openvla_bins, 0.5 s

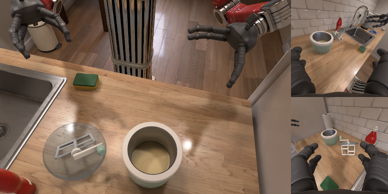R -286 -156 536, 52 84 -14, -83 46 -30, 108, tips 18 -63 147, 18 61 147, -18 61 147, -18 -61 147. L 179 -111 548, -84 54 4, -50 -80 32, 126, tips 18 96 132, 18 -96 133, -18 -96 133, -18 96 133. Camera 632, 3 -59 -81

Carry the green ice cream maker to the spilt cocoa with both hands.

201 181 124 98 146 134 194 128 132 128 128 123 128 128 123 128 128 133 128 100 188 111 99 111 124 255 128 128 128 128 128 128 128 128 128 128 128 128
